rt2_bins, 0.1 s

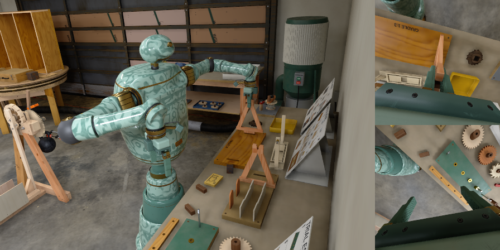R 352 -384 306, 1 0 -100, 90 -43 1, 110. L 312 521 220, 1 -1 -100, -13 99 -1, 12. Base. Camera 978 -1076 872, -53 74 -41, 83 55 -7

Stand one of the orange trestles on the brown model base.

0 128 128 128 128 128 128 0 127 129 128 128 128 128 255 128 128 128
